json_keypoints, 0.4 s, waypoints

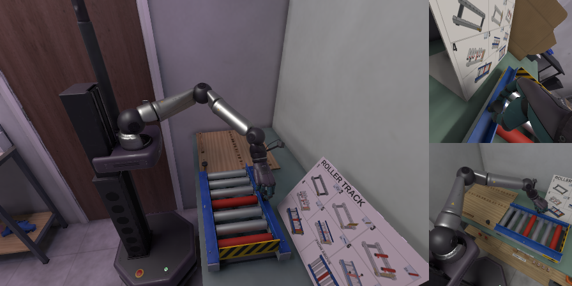R 595 -272 108, 1 0 -100, 8 -100 0, 24, tips 15 24 124, 19 63 126, 7 62 125, -10 42 56, -22 42 51. Base. Camera 326 -832 745, 9 83 -55, 99 -13 -3
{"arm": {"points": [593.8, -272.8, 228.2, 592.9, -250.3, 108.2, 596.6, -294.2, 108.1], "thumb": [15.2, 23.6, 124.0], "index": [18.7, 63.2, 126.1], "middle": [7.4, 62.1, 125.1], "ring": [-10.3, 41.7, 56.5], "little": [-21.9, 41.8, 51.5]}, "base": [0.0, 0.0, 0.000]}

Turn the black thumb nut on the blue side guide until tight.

{"arm": {"points": [594.9, -269.0, 227.9, 596.5, -251.0, 107.9, 594.6, -287.5, 107.9], "thumb": [15.5, 25.0, 123.5], "index": [19.3, 62.7, 125.6], "middle": [7.2, 61.7, 124.6], "ring": [-10.3, 41.2, 56.2], "little": [-22.1, 41.8, 52.0]}, "base": [-0.1, 0.0, 0.000]}
